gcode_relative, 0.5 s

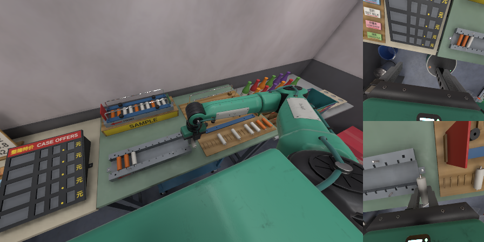R 409 -203 921, 0 0 -100, -1 -100 0, 20. L 352 413 1173, 0 0 -100, 0 -100 0, 110. Base. Head -22 50. Camera 125 -28 1476, 59 -24 -77, -37 -93 0

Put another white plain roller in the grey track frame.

T1 G91 G1 X17.6 Y111.7 Z7.3 A0.0 B0.0 C0.0 S10.4
T2 G91 G1 X-0.1 Y0.4 Z-0.1
